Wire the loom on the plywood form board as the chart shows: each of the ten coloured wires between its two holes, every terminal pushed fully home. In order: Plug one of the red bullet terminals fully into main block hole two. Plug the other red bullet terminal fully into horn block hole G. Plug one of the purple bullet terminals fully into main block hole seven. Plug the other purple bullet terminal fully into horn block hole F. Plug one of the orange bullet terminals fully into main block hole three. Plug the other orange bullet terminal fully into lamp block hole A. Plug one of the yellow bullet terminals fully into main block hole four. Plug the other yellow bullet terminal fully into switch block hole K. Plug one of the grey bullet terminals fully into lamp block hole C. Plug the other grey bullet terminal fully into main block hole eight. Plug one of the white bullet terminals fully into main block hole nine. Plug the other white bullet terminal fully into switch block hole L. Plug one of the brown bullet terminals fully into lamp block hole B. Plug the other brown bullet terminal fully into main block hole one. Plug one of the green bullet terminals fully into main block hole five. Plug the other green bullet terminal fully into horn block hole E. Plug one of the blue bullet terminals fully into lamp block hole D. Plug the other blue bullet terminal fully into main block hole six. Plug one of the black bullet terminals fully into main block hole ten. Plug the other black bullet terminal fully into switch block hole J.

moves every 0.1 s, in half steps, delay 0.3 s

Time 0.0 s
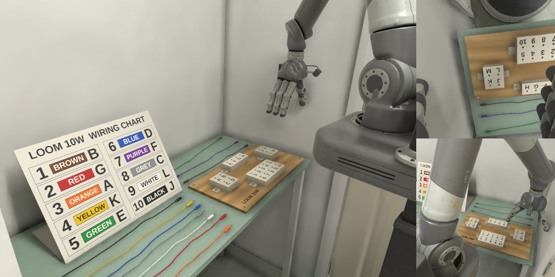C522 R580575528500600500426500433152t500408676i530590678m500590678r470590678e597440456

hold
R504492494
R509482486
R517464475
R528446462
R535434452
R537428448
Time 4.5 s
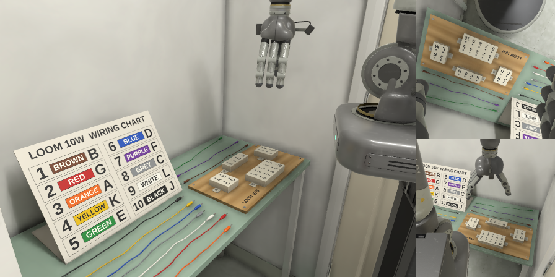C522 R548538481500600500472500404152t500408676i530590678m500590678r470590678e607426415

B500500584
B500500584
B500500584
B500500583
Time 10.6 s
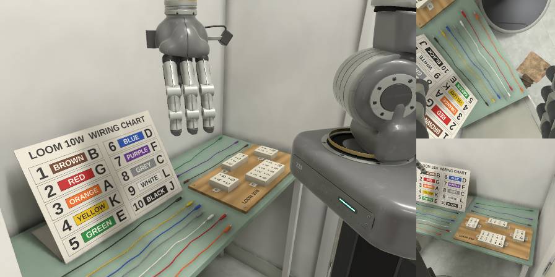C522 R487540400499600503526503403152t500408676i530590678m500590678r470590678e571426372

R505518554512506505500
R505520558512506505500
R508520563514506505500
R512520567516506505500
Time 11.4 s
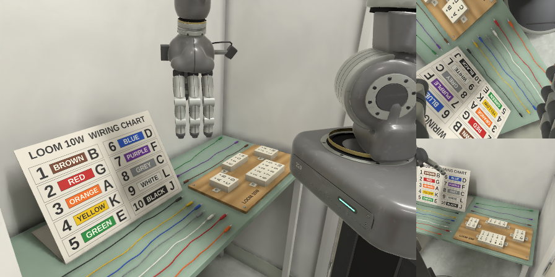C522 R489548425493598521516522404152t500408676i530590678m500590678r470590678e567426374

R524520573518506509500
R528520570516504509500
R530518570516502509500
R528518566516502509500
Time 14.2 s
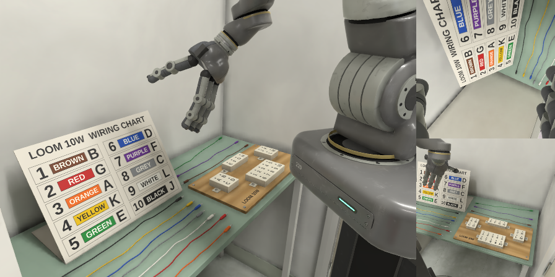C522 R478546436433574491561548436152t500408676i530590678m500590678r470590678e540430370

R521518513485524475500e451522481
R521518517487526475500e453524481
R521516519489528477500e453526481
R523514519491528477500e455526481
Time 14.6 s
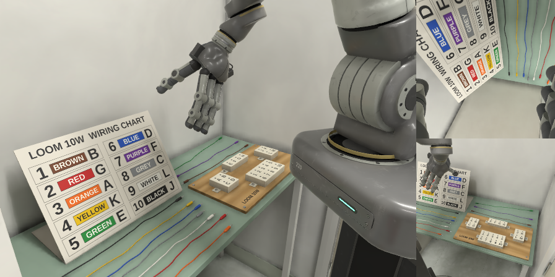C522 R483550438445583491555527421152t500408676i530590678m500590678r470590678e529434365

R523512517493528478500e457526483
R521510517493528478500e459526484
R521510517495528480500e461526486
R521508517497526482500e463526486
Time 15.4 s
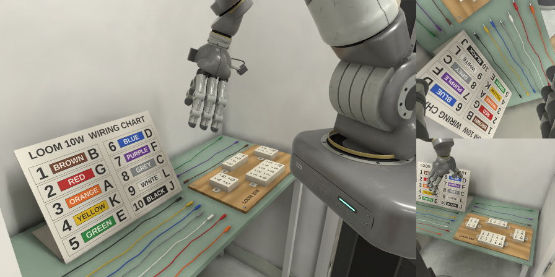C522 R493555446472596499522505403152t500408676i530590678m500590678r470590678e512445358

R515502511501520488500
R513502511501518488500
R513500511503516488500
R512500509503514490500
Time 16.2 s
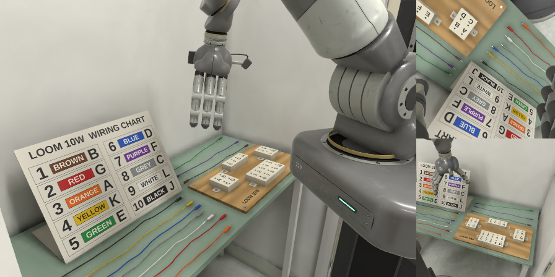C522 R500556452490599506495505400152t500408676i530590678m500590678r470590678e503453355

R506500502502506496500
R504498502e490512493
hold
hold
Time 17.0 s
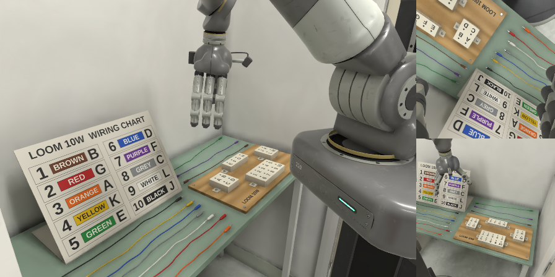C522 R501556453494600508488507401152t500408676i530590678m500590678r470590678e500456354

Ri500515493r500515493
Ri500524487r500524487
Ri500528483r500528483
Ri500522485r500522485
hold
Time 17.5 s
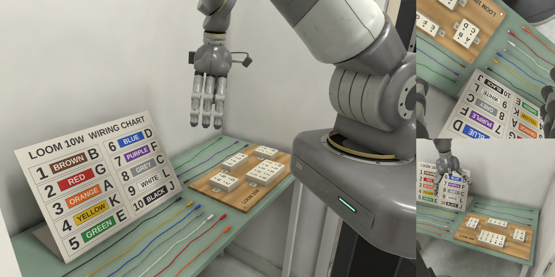C522 R501556453494600508488507401152t500408676i530603672m500590678r470603672e500456354

hold
hold
R508488498498502500500
R520474497
R536454494498504498500
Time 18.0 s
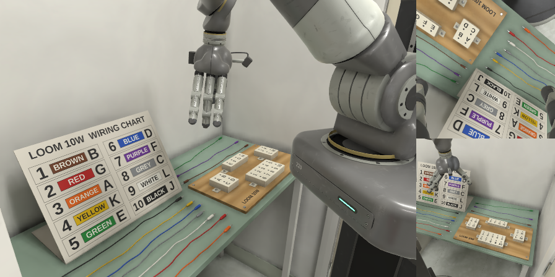C522 R501556453494600508488507401152t500407676i530624658m500590678r470624658e500456354

R548436493498506498500
R555426491498508498500
R559422491496508498500
R559422491496506496500
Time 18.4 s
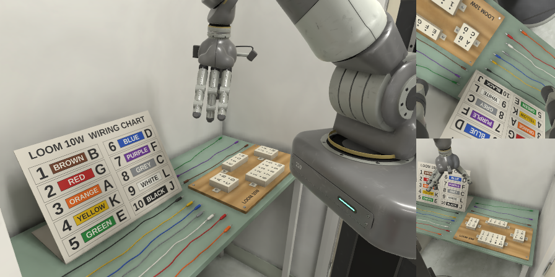C522 R507548452495600507486506401152t500407676i530624658m500590678r470624658e504453352

R559422491496506496500
R559422489494508496500
R561420491494508498500
R560420493496506498500
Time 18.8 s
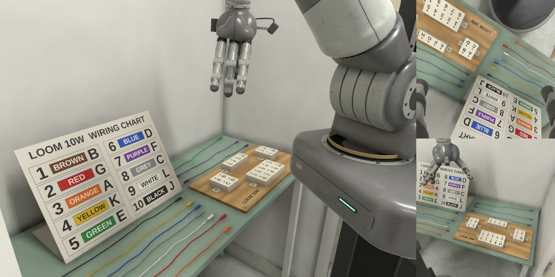C522 R519531450497600505481504402152t500407676i530624658m500590678r470624658e511448349

R559422491496506496500
R557424491496506496500
R552430493496506498500
R540448494496506498500
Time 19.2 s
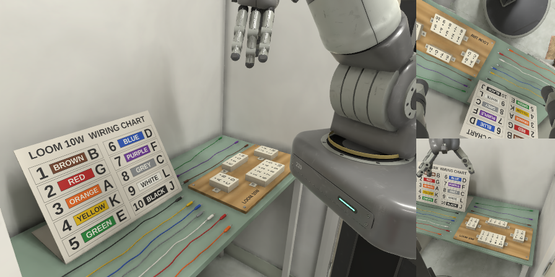C522 R533514448498600502476502403152t500407676i530624658m500590678r470624658e516444349

R526466497
R512484499
hold
R500500500
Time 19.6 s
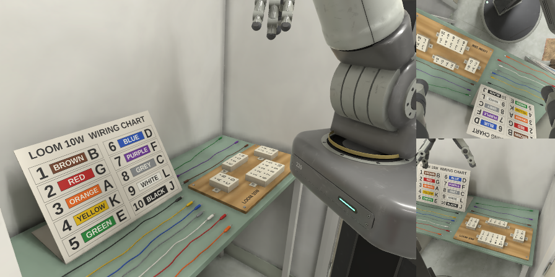C522 R543500447500600500472500404152t500407676i530624658m500590678r470624658e519442351

hold
R498502500t500504500m500496500
R494516498498498496500t500512500m500488500
R488532495496496494500
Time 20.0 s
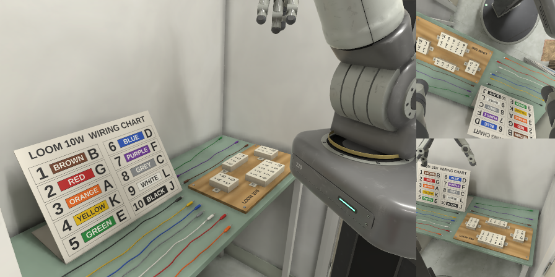C522 R544499447500600500472500404152t500407676i530624658m500590678r470624658e519442351

R484540495496494492500t500510499m500489499
R484542495496494492500t500508499m500490499
R482546493496494492500t500507500m500489500
R480550493496494492500t500507500m500488500
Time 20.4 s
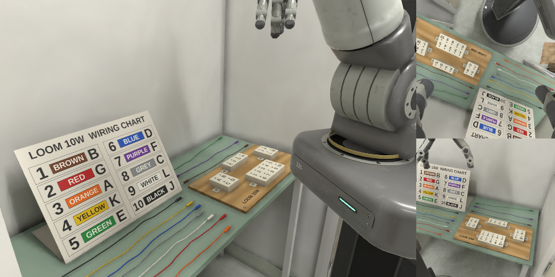C522 R542504446503600498474499404137t500418676i530624658m500579678r470624658e516443351

R480552493496494492500t500507500m500487500e484514493
R480552493496494492500t500507500m500488500
R480552493496494492500t500508500m500488500
R480552493498494492500t500508499m500488500
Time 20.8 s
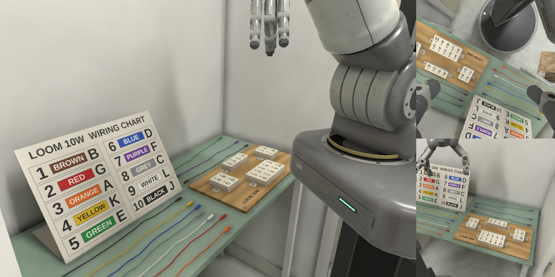C522 R538514444510599496478498402116t500426676i530624658m500565678r470624658e512447350

R480552493498492492500t500509499m500488496
R480552493498492492500t500509500m500488491
R480552493496494492500t500510500m500487484
R480552493496494492500t500510500m500488486
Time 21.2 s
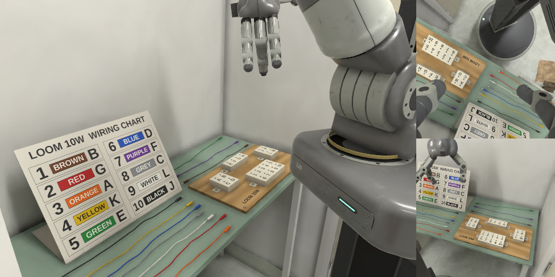C522 R534526443517598494483497402093t500435676i530624658m500551678r470624658e508451349

R480552493498494492500t500510500m500489491
R480552493498494492500t500511496m500490497
R480552493498494492500t500512490m500489499
R480552493498494492500t500512486m500488500
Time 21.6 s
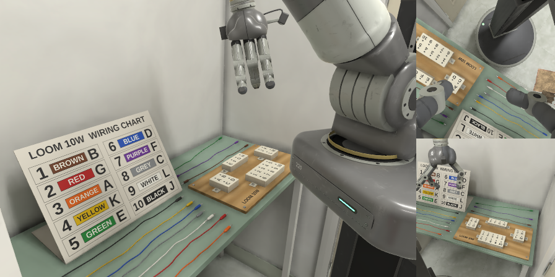C522 R530538441524597493488496401065t500445676i530624658m500534662r470624658e502456349

R480552493498494492500t500512485m500495499
R480552493498492494500t500510490m500495500
R480552493498492494500t500508495
R480552493498494492500t500506499
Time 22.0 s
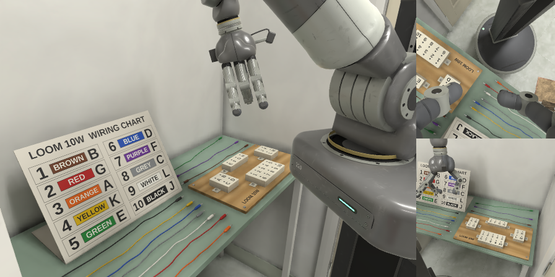C522 R526550440531595493492495400038t500460665i530624658m500521660r470624658e497462349

R480552493498494492500t500505501
R480554493498494492500t500507501
R480552493498494492500t500506500
R480552493498492492500t500506500
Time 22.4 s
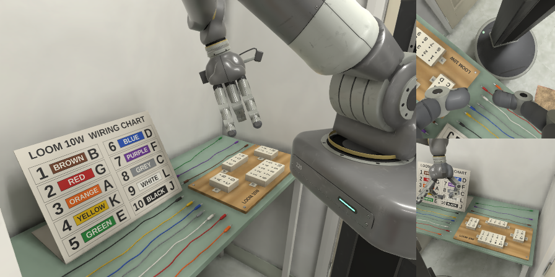C522 R521561438537592493497494400025t500470657i530624658m500518660r470624658e492469348

R480552493498492492500t500505500
R480552493498494492500t500501499i500501499m500498499r500501499
R480552493500494492500t500505497i500498501m500491495r500498501
R480554493500492494500t500501499i500501499m500497499r500501499
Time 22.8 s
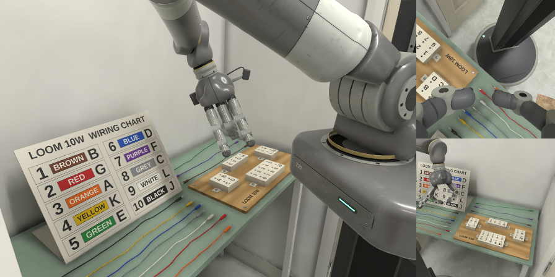C522 R517573436544589494502493400019t500476658i530624658m500518660r470624658e487477348

R480554491498492494500t500505498i500499501m500493497r500499501
R482552493498494492500t500501501i500505496m500505502r500505496
R482552495498494492500t500500501m500505502
R480552493500492492500
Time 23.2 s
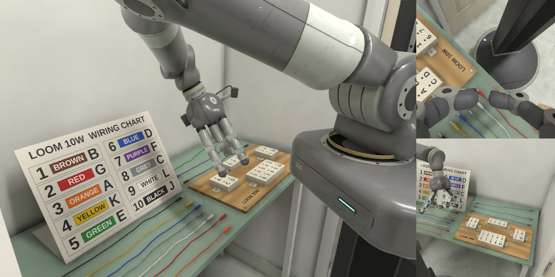C522 R513585435550587496506492401010t500479657i530620661m500513658r470620661e482486347

R480552491500494492500
R480552493500494492500
R482552495498492492500
R482552493498492492500
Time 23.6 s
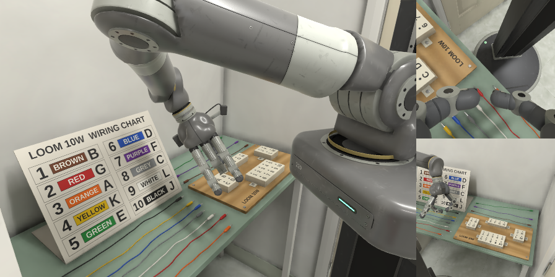C522 R509596433556583499511491401014t500480657i530623659m500517660r470623659e479495347

R482548493500494492500
R484546493500494492500
R486542495500492492500
R486538495500492494500
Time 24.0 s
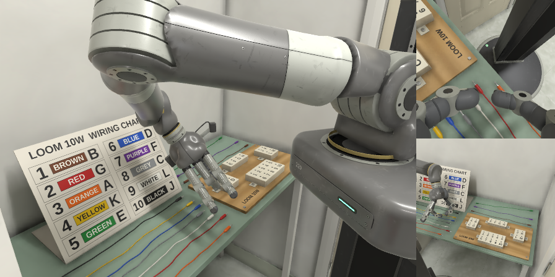C522 R505608432562578501515490402014t500480658i530623659m500517660r470623659e477506346

R488532495500494494500
R492528496500496496500
R492526498500496496500
R494522498
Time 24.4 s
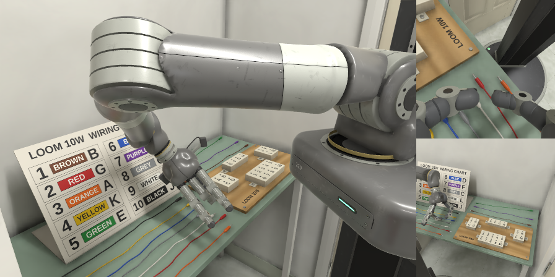C522 R502617431567575505520489403014t500480658i530623659m500517660r470623659e476514346

R496512500500498498500
R500504500
hold
hold
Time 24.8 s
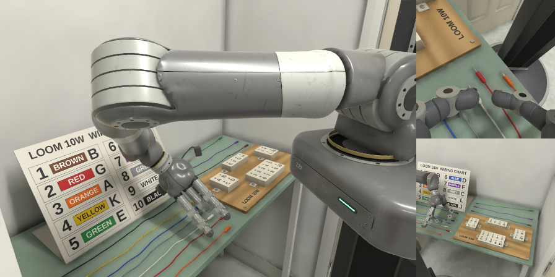C522 R501622430569572507521488403014t500480658i530623659m500517660r470623659e475518346

hold
R508506502500498502500t500501500
R520516503500494502500
R536528504500492500500
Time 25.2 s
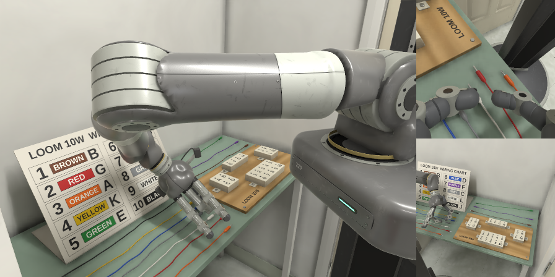C522 R501622430569572507522488403014t500480658i530623659m500517660r470623659e475518346

R544538507500490500500
R542538506500490500500
R532534504500492500500
R518526501
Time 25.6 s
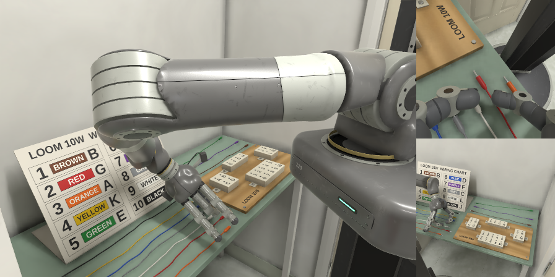C522 R508628431568573511527488405014t500481657i530623659m500517660r470623659e476522344

R506518500500498502500
R500512502
R500506500
hold
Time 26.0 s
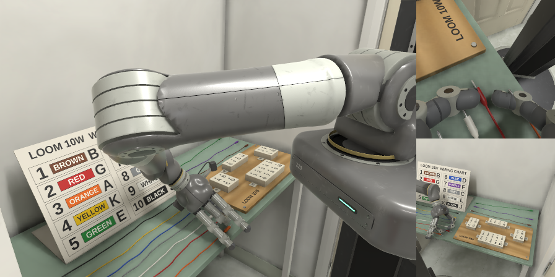C522 R512634432567573513531488406013t500481657i530623659m500517660r470623659e476526343

Rt500499501
hold
Rt500499502
Rt500503501m500496500
Rt500504501
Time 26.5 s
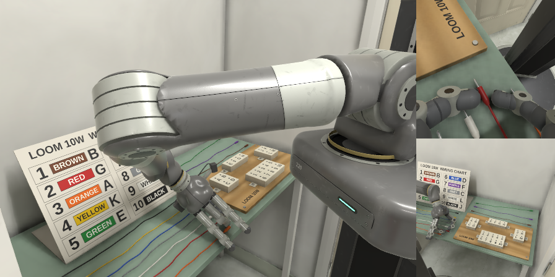C522 R512634432567573513531489406013t500481657i530623659m500517660r470623659e476526343

Rm500495500
Rt500504500m500495500
Rm500495500
Rt500499500m500498499
Rt500501499i500499500m500496497r500499500
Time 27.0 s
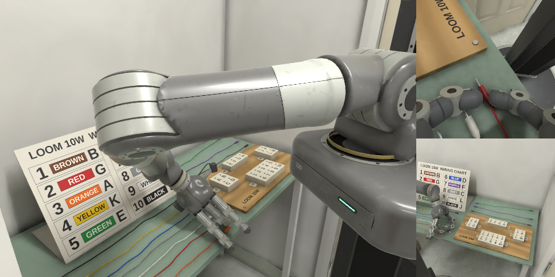C522 R512634432567573513531489406005t500485657i530623659m500513660r470623659e476526343

R500500500t500502499i500498502m500494497r500498502
R500496500t500503499i500497502r500497502
R500486500t500503499i500499501r500499501
R500478500t500505498i500497502m500495498r500497502
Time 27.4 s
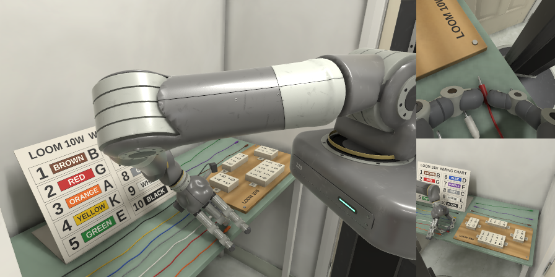C522 R512634432567573513531488406002t500485657i530620662m500511659r470620662e476526343

R500470500i500496503r500496503
R500466500i500494504r500494504
R500472500i500492505m500494497r500492505
R500480500i500492505r500492505
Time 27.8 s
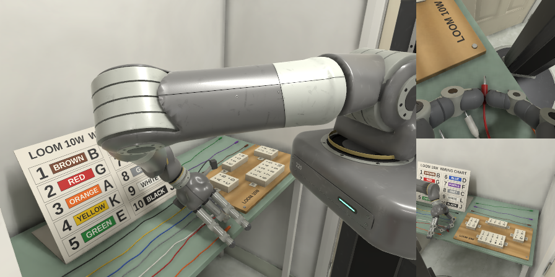C522 R512630432567573513531488406002t500486658i530615665m500511660r470615665e476523342

R500490502500500498500i500492505r500492505
Ri500492505r500492505
hold
hold
